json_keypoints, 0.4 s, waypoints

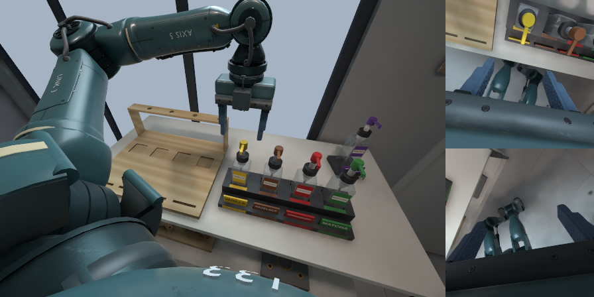R 338 -351 1151, 0 0 -100, -34 -94 0, 110. L 380 232 1105, 0 0 -100, 41 -91 0, 75. Base. Head 39 40. Camera 94 54 1337, 59 48 -65, 64 -77 0
{"right": {"points": [338.5, -351.3, 1270.9, 360.4, -290.2, 1150.8, 316.3, -412.5, 1151.0]}, "left": {"points": [379.9, 231.6, 1225.4, 399.8, 188.5, 1105.4, 360.3, 275.2, 1105.5]}, "base": [0.0, 0.0, 0.000], "head": [0.688, 0.706]}

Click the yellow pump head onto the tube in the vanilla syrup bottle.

{"right": {"points": [338.8, -351.2, 1270.9, 360.7, -290.1, 1150.9, 316.7, -412.4, 1151.0]}, "left": {"points": [377.6, 230.7, 1226.4, 397.9, 185.1, 1106.4, 356.4, 276.3, 1106.5]}}
